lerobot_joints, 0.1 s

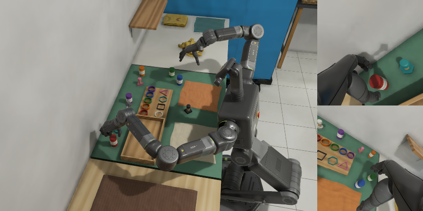R joints 11 128 36 119 112 -68 49, 434 -255 249, 0 0 -100, 100 0 0, 96, tips 15 -12 123, 21 106 124, 4 106 125, -13 107 122, -28 104 102. L joints 111 51 -85 79 69 -73 41, 674 348 94, 0 -1 -100, -98 -19 0, 64, tips 15 -7 124, 24 -86 126, 6 -86 125, -10 -40 66, -21 -39 60. Torso joints 134. Base. Camera 33 1166 1327, 28 -65 -71, -92 -39 -1
{"right_j1.pos": 11.3, "right_j2.pos": 128.3, "right_j3.pos": 36.2, "right_j4.pos": 119.1, "right_j5.pos": 111.5, "right_j6.pos": -68.3, "right_j7.pos": 49.1, "right_grip.pos": 100, "right_thumb_x.pos": 14.9, "right_thumb_y.pos": -12.0, "right_thumb_z.pos": 123.1, "right_index_x.pos": 21.1, "right_index_y.pos": 105.6, "right_index_z.pos": 124.2, "right_middle_x.pos": 3.9, "right_middle_y.pos": 106.3, "right_middle_z.pos": 125.3, "right_ring_x.pos": -12.6, "right_ring_y.pos": 106.7, "right_ring_z.pos": 121.6, "right_little_x.pos": -28.2, "right_little_y.pos": 104.3, "right_little_z.pos": 102.2, "left_j1.pos": 111.3, "left_j2.pos": 51.3, "left_j3.pos": -84.7, "left_j4.pos": 79.2, "left_j5.pos": 69.1, "left_j6.pos": -72.8, "left_j7.pos": 40.7, "left_grip.pos": 67, "left_thumb_x.pos": 15.1, "left_thumb_y.pos": -7.3, "left_thumb_z.pos": 124.4, "left_index_x.pos": 23.7, "left_index_y.pos": -86.4, "left_index_z.pos": 125.6, "left_middle_x.pos": 5.8, "left_middle_y.pos": -86.4, "left_middle_z.pos": 125.3, "left_ring_x.pos": -9.7, "left_ring_y.pos": -40.2, "left_ring_z.pos": 65.7, "left_little_x.pos": -21.4, "left_little_y.pos": -38.8, "left_little_z.pos": 59.6, "t1.pos": 134.5, "forward.pos": 0.0, "left.pos": 0.0, "turn_left.pos": 0.0}

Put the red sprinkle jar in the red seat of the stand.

{"right_j1.pos": 11.3, "right_j2.pos": 128.3, "right_j3.pos": 36.2, "right_j4.pos": 119.1, "right_j5.pos": 111.5, "right_j6.pos": -68.3, "right_j7.pos": 49.1, "right_grip.pos": 100, "right_thumb_x.pos": 14.9, "right_thumb_y.pos": -12.0, "right_thumb_z.pos": 123.1, "right_index_x.pos": 21.1, "right_index_y.pos": 105.6, "right_index_z.pos": 124.3, "right_middle_x.pos": 3.9, "right_middle_y.pos": 106.3, "right_middle_z.pos": 125.3, "right_ring_x.pos": -12.6, "right_ring_y.pos": 106.7, "right_ring_z.pos": 121.6, "right_little_x.pos": -28.2, "right_little_y.pos": 104.3, "right_little_z.pos": 102.2, "left_j1.pos": 109.3, "left_j2.pos": 52.2, "left_j3.pos": -85.4, "left_j4.pos": 80.8, "left_j5.pos": 67.9, "left_j6.pos": -70.7, "left_j7.pos": 42.3, "left_grip.pos": 67, "left_thumb_x.pos": 15.2, "left_thumb_y.pos": -6.3, "left_thumb_z.pos": 124.4, "left_index_x.pos": 23.7, "left_index_y.pos": -86.1, "left_index_z.pos": 125.5, "left_middle_x.pos": 5.8, "left_middle_y.pos": -86.5, "left_middle_z.pos": 125.3, "left_ring_x.pos": -9.7, "left_ring_y.pos": -40.3, "left_ring_z.pos": 65.4, "left_little_x.pos": -21.5, "left_little_y.pos": -38.8, "left_little_z.pos": 59.1, "t1.pos": 134.4, "forward.pos": 0.0, "left.pos": 0.0, "turn_left.pos": 0.0}
